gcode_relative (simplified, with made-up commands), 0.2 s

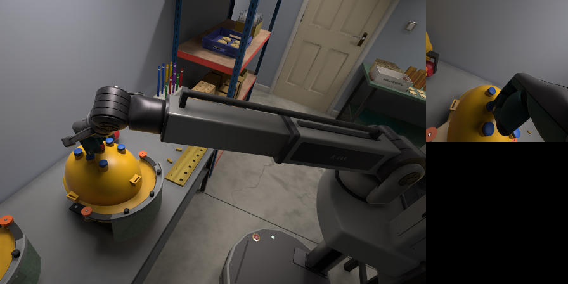R 793 343 296, 1 0 -100, 94 -33 1, 0, tips 21 45 80, 18 49 119, 6 36 87, -9 32 78, -20 32 71. Base. Camera 395 671 782, 18 -74 -65, -91 -38 18

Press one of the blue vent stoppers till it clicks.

G91 G1 X0.5 Y0.2 Z-5.0 A0.1 B0.1 C0.0 S0.0
M100 (index) 1.0 -3.7 -2.0
